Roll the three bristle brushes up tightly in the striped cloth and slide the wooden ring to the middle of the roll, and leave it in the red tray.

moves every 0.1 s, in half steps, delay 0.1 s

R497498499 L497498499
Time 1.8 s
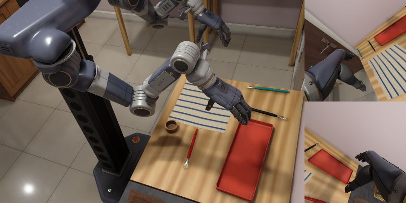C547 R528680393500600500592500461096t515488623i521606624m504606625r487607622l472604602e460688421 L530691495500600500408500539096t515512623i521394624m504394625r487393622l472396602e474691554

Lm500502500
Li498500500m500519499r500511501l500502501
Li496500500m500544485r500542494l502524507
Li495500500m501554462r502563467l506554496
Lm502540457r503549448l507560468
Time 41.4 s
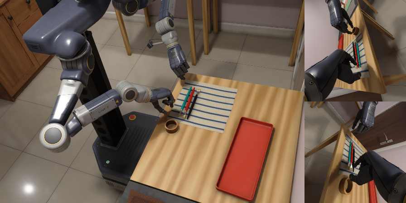C547 R478737452536592481564491576013t515526624i516565625m506543573r490540565l479539558e383694394 L498738502540591492512504599015t516475624i515432625m506457574r490459566l479461560e498680606

R502530518486468493500 L511524502495536489500t499500500i500501500m500500501r500501500l501500500
R502538513492482496500 L504534499498522494500i499498501r500500501l500500501
R501536509497492499500 L498536497i499497501m500500502
R498522504 L495522496
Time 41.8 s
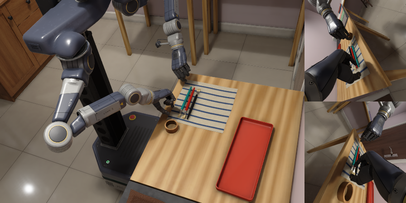C547 R479744455543588481548496588016t515525624i515568625m506543575r490540566l479539560e388690391 L500744502543588481534504594014t515474624i515432626m506457574r490460566l479461559e498669607

hold
hold
L497500499
R500500500 L497500499
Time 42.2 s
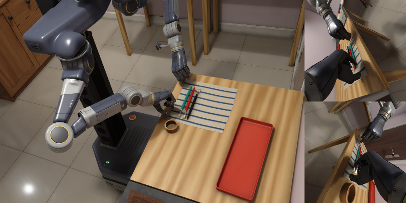C547 R479746456543588481547496588016t515525624i515568625m506543575r490540566l479539560e388691392 L500746502543588481534504594015t515474624i515432626m506457574r490460566l478461560e498672607

R500502500 L498502501
R500512500 L500512500
R500522500 L502522499
R501524502 L500524500
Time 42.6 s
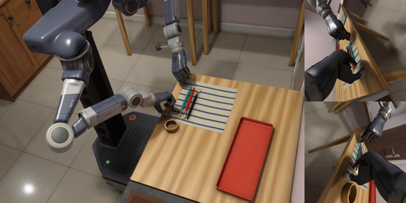C547 R479748455542589481548496588016t515525624i515568625m506543575r490540566l479539560e388692392 L500748502543588481534504594015t515474624i515432626m506457574r490460566l478461560e498674607

R501520502 L498520501
R500512500 L498510501
Rt501500500
L500504500t502501501
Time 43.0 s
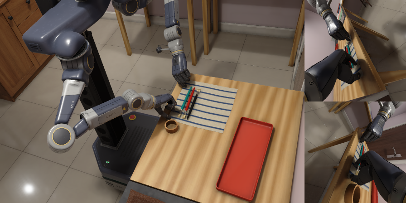C547 R479751456543588481548496588015t513525624i515568625m506543575r490540566l479539560e388694393 L500751502543588481534504594015t513474624i515432626m506457574r490460566l478461560e497678607

Rt503500500 Lt503501501
Rt502503500i500497500 Lt503497501i500505500
R500504500i500496500 L502504499t502495500
R501504502i500496500 L501504497i500506500
R502504503t502504500i500496500 Lt502494500i500506500
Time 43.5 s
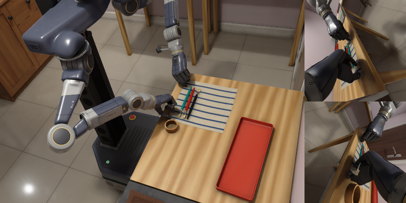C547 R479751456543588481548496588013t513526624i515566625m506543575r490540566l479539560e388694393 L500751502543588481534503594012t512473625i515436626m506457574r490460566l478461560e498678607

R502504506i500496500 L499504496t503494500i501506500
Ri500496500 Lt503494500i501507500
R501504504t503505500i501495500 L499504498t502494500i501507500
R501504504i501495500 L499506498t502494500i501507500
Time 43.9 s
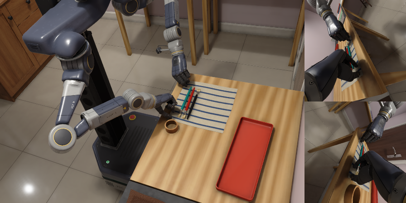C547 R480751456543588481548496588010t512528624i515562625m506543575r490540566l479539560e389695393 L499751500543588481534504594004t513468625i516442626m506457574r490460566l478461560e498679606

R501504504t503505500i501495500 L499506498t501494500i501508499
R501504504t502505500i501494500 L499506498t502493500i502509498
R501504504t502505500i501494500 Lt502493500i501507498
R501504504t502505500i501494499 L497504499t502492499
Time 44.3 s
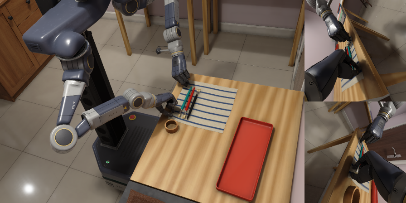C547 R480751457543588481548496588002t514532624i516556626m506543575r490540566l479539560e389696393 L499751500543588481534504594000t513462625i517449625m506457574r490460566l478461560e498680606

Rt501505500i501493499 L498504497t502492499
R498504504t501505500 Lt503491499
R498504504t501506500i501494499 L498504497t503492498i501505499
R499504503t502506500 Lt504488496i502509497m500500497r500500498l501500498
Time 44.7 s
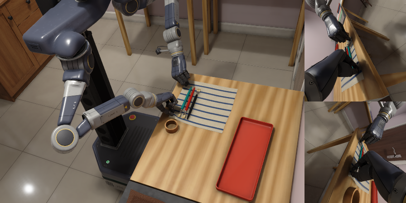C547 R480751458543588481548496588000t513537625i517551626m506543575r490540566l479539560e390697393 L499751499543588481534504594000t512460626i517450625m506457574r490460566l478461560e498681605

Rt502507500i501496499 Lt504483495i502514495r500500497
R502494499t502508499 L499496498m500500497r500500497l501500497
R503486498501500502500t502509499 L502486499501500502500m500500497r500500497
R508480497503500505500t502506498i500495499m500500499 L508478497502500506500t504485495i502510496m500500497r500500497l501500498
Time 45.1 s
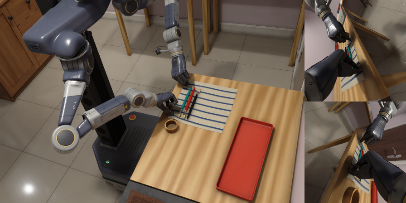C547 R481750458542589481548496588000t513540626i517550625m506543575r490540566l479539560e390697393 L499750499543588481534504594000t512460626i517452624m506457571r490460563l479461557e499681605

R509476496504500509500t503510496i501490496m500500498r500500498l500500498 L509476496505500511500t504483495i502511496m500500497r500500497l500500498
R509478496505500511500t503513495i502486495m500500497r500500497l501500497 L509478496505500511500t504483495i502512495m500500497r500500497l500500498
R509482496504500509500t503504499i500502501m500500497r500500497 L510482493504500509500t503497499i499497501m500500497l500500498
R506490498503500505500t503504499m500500497r500501498l500501498 L505490497m500500501r499499501l500499500
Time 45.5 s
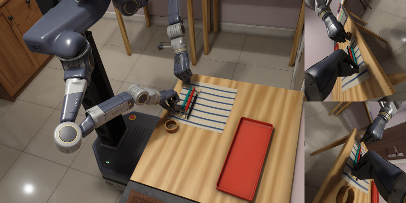C547 R483746457536592484548497588000t512539625i517547624m506543572r490540564l479539558e396691391 L501746498536592484533503594000t512459626i518451625m506457567r490460560l479461554e503667600

Rt503506499i500499500m501500500r500501500l500501500 L500496500m500500504r500499503l500500503
Rt503510497i501493498m500500497r500501498l500501498 Lt503494498i500505499
Rt502506498i500495498m500501498 Lt503495498i501504499m500500503r500500502
Ri500497499m500500499r500500499l500500499 Lt503494498i501504499r500500502
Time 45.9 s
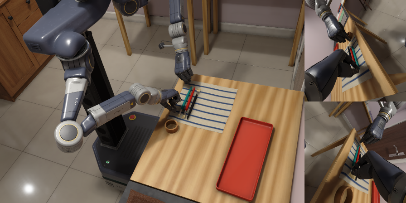C547 R483745457535592485548496588000t513541625i517551625m506543569r490541562l479540556e398689390 L502745498535592484533503594000t513459625i517449626m506457570r490459562l479461557e505662598

Rt502506498i501496499m500500501r500500501l500499501 Li501505498r500500501
Rl500499501 Li500505499m500500499r499500500
Rm500500499r499500500 Lr500500499l500500499
Rt502505498m500500499r500500499 Lm500500498r500500498
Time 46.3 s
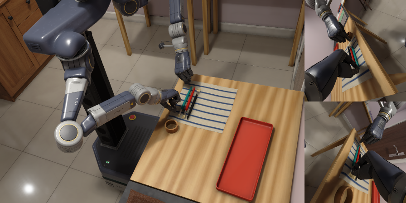C547 R483745457535592485548496588000t513541625i517551626m506544569r490541562l478540556e397689390 L502745498535592484533503594000t513459625i517449626m506457571r490459563l479461557e505662598

Ri501497499 Lt502496498i501502499m500500499r500500499
Rm500500501 Lt502497499i501500500m500500501r500500501l501500501
Rt502505498i500498499 Lt502498499i500498500m500500503r500500502l501500502
Rt502503499i500501500m500500502r500500501l501500501 Lm500500503r500500503
Rt501503499m500500502r500500503l501500502 Lm500500503l500500502
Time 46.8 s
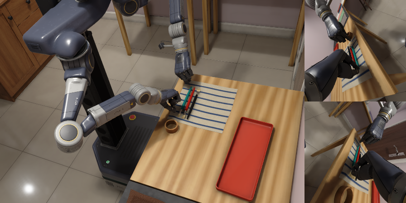C547 R483745457535592485548496588000t513540624i518550625m506544569r490541561l478540556e397689390 L502745498535592484533503594000t513461625i518450625m506457571r490459563l479461557e505662598

Rm500500503
Lt502496499r500500501
Rl500500501
hold
Rr500499501
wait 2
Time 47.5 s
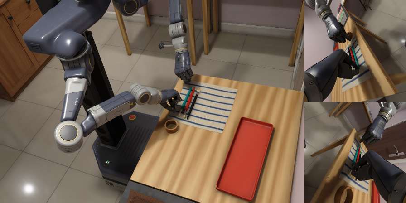C547 R483745457535592485548496588000t513539625i518549625m506543573r490540565l479539559e397689390 L502745498535592484533503594000t513461625i517451625m506457574r490459566l479461559e505662598

R494500499499500498500 L498502504
R492502498498500497500t501499499i499506501m500500501 L496504508498500497500t502500499i500494501
R490504499498500497500t501491500i499514502 L496504508t502508500i499486502
R491506501498500497500t501486500i498521502m500500501r500500501l500500501 L494504506498500497500t501514500i498480502
R493506500498500497500t501487500i498518500m500500501 L494506506499500496500t500513500i498482500
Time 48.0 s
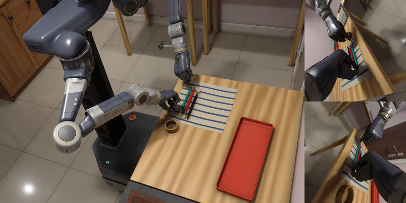C547 R482746457537592484548496588000t514536624i518552626m506543573r490540565l479539559e395690390 L501746499536592484533504594000t514463624i517448626m506457574r490459566l479461559e503665600

R492506498499500496500 L494506506498500494500i499490498
R492504498498500494500t500498500 L496504508497500495500
R492504498 L496504508498500497500
R492506498498500497500t500501500i499500500 L496506508499500496500t501500500i499500500
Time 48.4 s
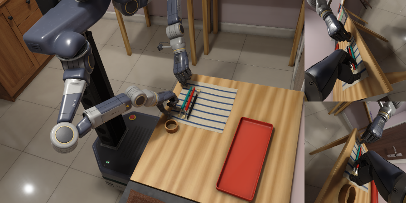C547 R481747456540590483548496588018t515524624i516570626m506543574r490540566l479539560e392692391 L501747500540590482534504594017t514476624i516430626m507457574r490459566l479461559e501671604

R492506498498500497500 L494506506499500496500
R493508500498500497500 L494508506498500497500
R493512500498500497500 L496512505498500497500t500499500
R494514499 L498514504
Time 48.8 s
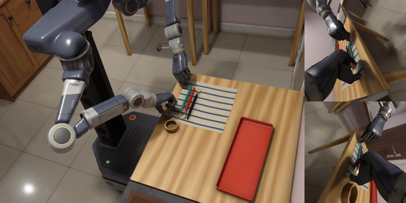C547 R480749456542589481548496588017t514525624i515570626m506543574r490540566l479539560e389693392 L500749501542589481534504594018t515476624i515430626m507457574r490459566l479461559e498675606

R497516499 L498516504
R498510501 L498510501
hold
Rt503501501
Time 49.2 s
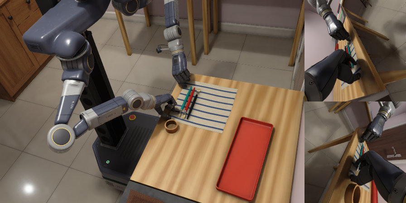C547 R479751456543588481548496588017t513525624i515570626m506543574r490540566l479539560e388695393 L500751502543588481534504594017t513475624i515430626m507457574r490459566l479461559e497678607

Lt503499501i500501500
Rt503504500i500495500 Lt503496501i500505500
Rt503511500i501489500 L502504499t502489500i501512500
R501504502t503506499i501495499 L501506497t503495499i501506499
R502504503t503512497i501491497m500500497r500500498l500500498 L499506496t503488497i501510497m500500498r500500498l500500498
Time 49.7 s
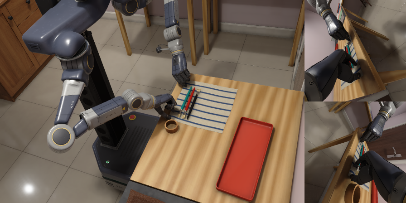C547 R479751456543588481548496588013t512527625i515565626m506543574r490540566l479539560e388695393 L500751502543588481534503594012t512473625i515435626m507457574r490459566l479461559e497678607

R502506503t503513496i502488496r500500497l501500497 L499506498t503487497i502513496m500500497r500500497
R501504504m500500497 L498504497m500500497l501500497
R499502503t502507499m500500497r500500497l501501497 Li501507498m500500497r500500497
R499502503t501503500m500500497r500500497 L497502499m500500497r500500497l501499498
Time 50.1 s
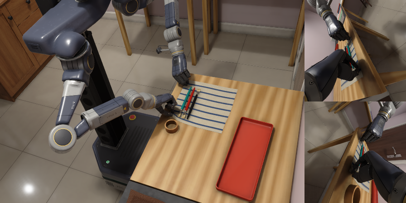C547 R480751456543588481548496588000t515540622i517555623m506544571r490540563l479539557e388696393 L500751501543588481534504594000t515460622i517447623m507457571r490460563l479461557e498680607

R498502504m500500497r500500497l500500498 L497502499t501497499m500500497l500500498
R499502506m500500497r500500497l500500498 L498502497i501504499m500500497r500500497l500500498
Rt501504499i500495499m500500497l500500498 L498502497t502496499m500500497l500500498
R501502504m500500497r500501497l500501498 L496502498m500500497r500499497l500499498
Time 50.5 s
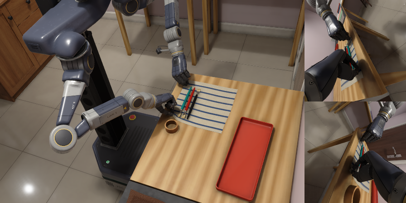C547 R480751457543588481548496588000t515540622i517555623m506544568r491540560l479540554e389697393 L499751500543588481534504594000t514460622i517448623m507456567r490460560l479460554e498680606

R501502504m500500497l500501498 L496504498i500503499m500500497l500499498
R501504504t502506498i501495498 L497504495t501495498m500499498
R501504504m500501498r499501499l500501499 Lt502494498m500499498r499499499l500499499
hold
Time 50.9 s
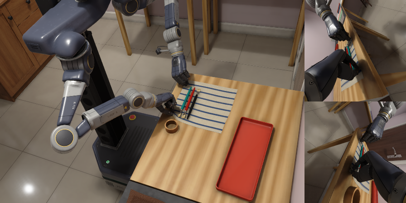C547 R480751458543588481548496588000t514539623i517554624m506544564r491541557l479541552e389698394 L499751499543588481534504594000t514460623i517449623m507456564r490459557l478459552e498681606

Rr499502499 Lr499499499l500499499
Lr500499499
hold
L497502499r500499500
L498496501498500501500t502500500i500497501m500500502r500501502l500501501
L498490504497500502500t501511501i499487502m500501504r500502506l501502505
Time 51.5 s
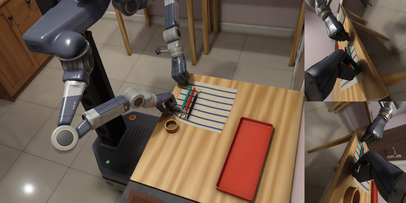C547 R480751458543588481548496588000t514539623i517553623m507545563r490543556l478542551e389698394 L499751499543588481534504594000t514460623i517449623m507455563r490457556l478458551e498681606

L499488506t500518502i498481502m499501509l501502506
L500490507498500501500i498483501m500501505
Lt500509501r500500502
L502500506t500504500m500500502r500500502l500500502
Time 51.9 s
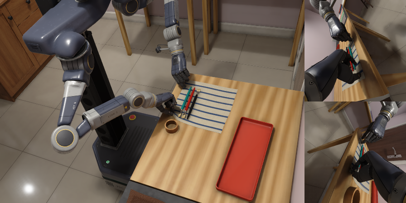C547 R480751458543588481548496588000t514539623i517554623m507545563r490543556l478542551e389698394 L499749500542588479533506594018t515476624i515430625m506457570r490459562l479460557e497679607

L502504506m500500504r500500502
L501508504r500500502l500500502
L499512503r500500502
L498512501
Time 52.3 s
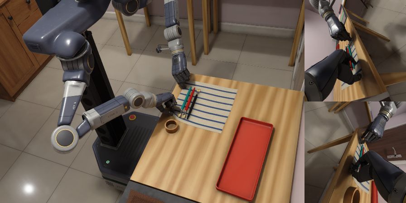C547 R480751458543588481548496588000t514539623i517554623m507545563r490543556l478542551e389698394 L499750501542588479534506594022t515479624i515428625m507457574r490459564l478460559e497678608

Ll501501501
Lr500500501
L503508501498500501500t503500501
Lt504500501
R499502503500500500500
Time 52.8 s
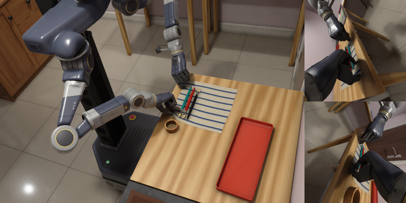C547 R480751458543588481548496588000t514539623i517554623m507545563r490543556l478542551e390698394 L499751501542588479534506594022t512479624i515428625m507457574r490460566l479461560e497679608

Lt505500500
Lt506501500
Lt507501500
Lt507501501
Lt504495501i500505500
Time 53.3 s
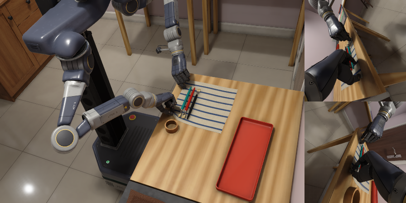C547 R480751458543588481548496588000t515539623i517554623m507545563r490543556l478542551e389698394 L499751501542588479534506594021t512478624i515428625m507457574r490460566l479461560e497679608

L500506500t503489501i501511501
L501508497500500500500t503488500i501511500
L499508496t503487500i500508500
L497506495t504493499i500505499r500500499l500500499
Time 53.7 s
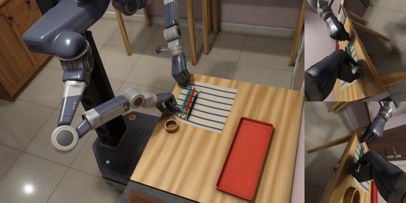C547 R480751458543588481548496588000t515539623i517554623m507545563r490543556l478542551e389698394 L499751501543588480534505594010t511472625i516438626m507457574r490460566l479461560e497680608

L498506497t505490497i501509497m500500497r500500497l500500498
L498506497t505487496i502512496l501500497
L498504497501500502500m500500497r500500497
Lm500500497r500500497l501499497
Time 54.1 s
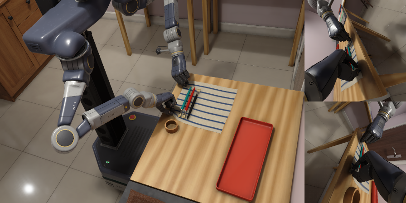C547 R480751458543588481548496588000t515539623i517554624m507545563r490543556l478542551e389698394 L499751500542588479534506594000t514460622i517447623m507457571r490460563l479461558e497681607

L497504499502500499500m500500497r500500497
L496502498t501498499m500500497r500500497l500500498
L496502498m500500497r500500497l500500498
L498502497m500500497l500500498
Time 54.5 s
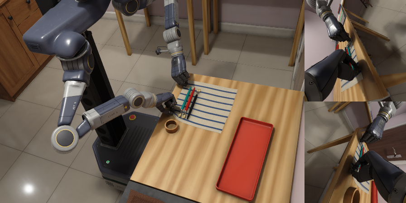C547 R480751458543588481548496588000t515539623i517554623m507545563r490543556l478542551e389698394 L499751499543588480534505594000t515460622i517448623m507456568r490460560l479461555e497682606

L498502497m500500497r500499497l500499498
L495502496503500501500i500502500m500500497l500499498
L495502496m500499498
Lm500499498r499499499l500499499
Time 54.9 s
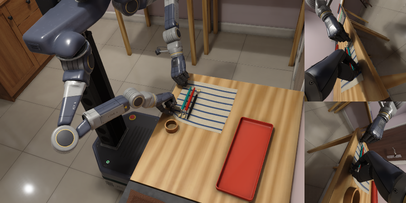C547 R480751458543588481548496588000t515539623i517554623m507545563r490543556l478542551e389698394 L498751498543588481534504594000t515460622i517450623m507456564r490459557l479460552e498682605

Lt501495499i500502499
Lr500498499l500499499
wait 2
L498496501498500501500t501496499i500501500
L501490504t501505501i499492502m500501504r499500503l500501501
L502488506497500499500t500517502i498481502r500504505l501502505
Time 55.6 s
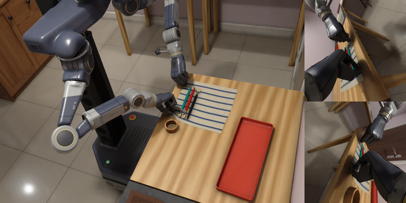C547 R480751458543588481548496588000t515539623i517554623m507545563r490543556l478542551e389698394 L498751498542588481534504594000t514460622i517449623m507455563r490457556l478458551e498682605

L503488508497500499500t500522502i498477502m499501509r500501506l501502508
L504492509498500501500t500517501m499500505r500501504
L504498509498500501500r500500502
L504500509m500500502r500500502l500500502
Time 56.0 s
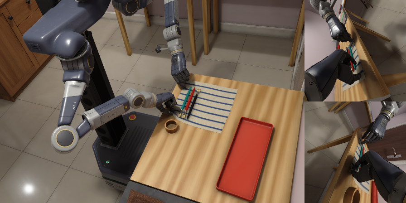C547 R480751458543588481548496588000t515539623i517554624m507545563r490543556l478542551e389698394 L499749500542588479534506594023t515480624i515426626m506457571r490459562l479461558e498678607

L501500509498500501500m500500502r500500502
L501500509m500500502r500500502
L501500509m500500502r500500502
L503500508498500501500
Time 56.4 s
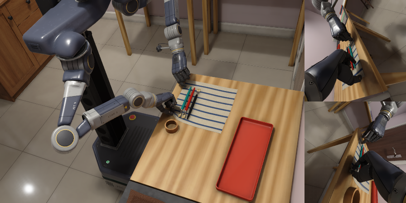C547 R480751458543588481548496588000t515539623i517554624m507545563r490543556l478542551e389698394 L500749502541588478534507594028t515483624i515424626m506457573r490459564l479461560e497676608

L503500508r500501501
L503504508
L501510504
L498512501
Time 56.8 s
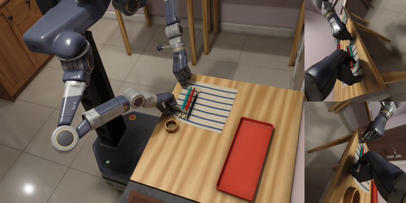C547 R480751458543588481548496588000t515539623i517554624m507545563r490543556l478542551e389698394 L500749503541588478534508594028t515483624i515424626m506457574r490460566l479461560e496674609

L498512501
hold
L501510502
Lt504500501
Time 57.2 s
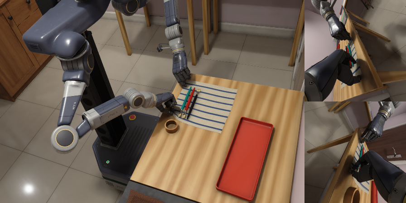C547 R480751458543588481548496588000t515539623i517554624m507545563r490543556l478542551e389698394 L500751504541588478534508594028t512483624i515424626m506457574r490460566l479461560e496676610

L503508501t505500501
Lt504496501i500505500
L502508499t504488500i501513500
L502508496i500513500
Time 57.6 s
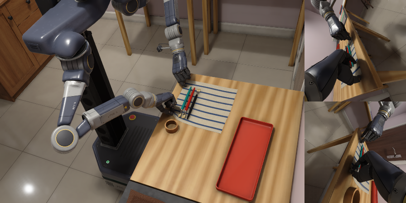C547 R480751458543588481548496588000t515539623i517554624m507545563r490543556l478542551e389698394 L500751504542588478534507594026t512482624i515427626m506457574r490460566l479461560e496676610

L501508494t504487500i501514500
L498506494t504487500i500507500
L496506493t505494500i501503499
L496506493498500501500t505493499i501508498m500500499r500500499l500500499
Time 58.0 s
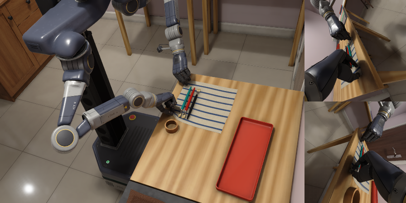C547 R480751458543588481548496588000t515539623i517554623m507545563r490543556l478542551e389698394 L500751503542588478534507594007t510471625i516441626m506457574r490460566l479461560e496677609

L497506495t506489497i502512497m500500497r500500497l500500497
L497506495t506487497i502512497l501500497
L497506495m500500497r500500497
L496504498i501506498m500500497r500500497l501499498
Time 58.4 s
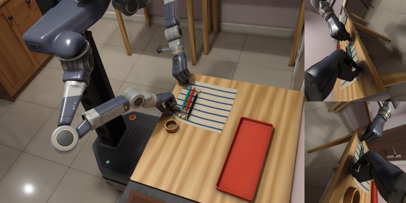C547 R480751458543588481548496588000t515539623i517554624m507545563r490543556l478542551e389698394 L500751501541588477534508594000t514462622i517450624m506457571r490460563l479461557e496679609

L496504498t502496499i501505498m500500497l501500498
L495504496m500500497r500500497l500500498
L495504496t502497499i500503499m500500497l500500498
L495504496t502498500i500501500m500500497r500499497l500500498
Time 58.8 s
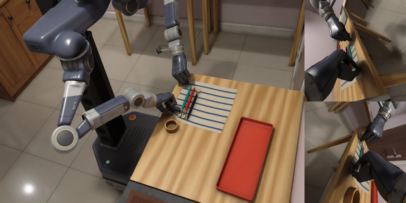C547 R480751458543588481548496588000t515539623i517554623m507545563r490543556l478542551e389698394 L499751500541588477534508594000t514463623i518452623m506457568r490460560l479460554e496680608

L497504495t502499500i500500501m500499498r500499499l500499498
L497504495t502500500i500499501m500499500r499498500l500499500
L497504495i499498501m500500502
L496506493t502499500m500500503r500500502l500500502
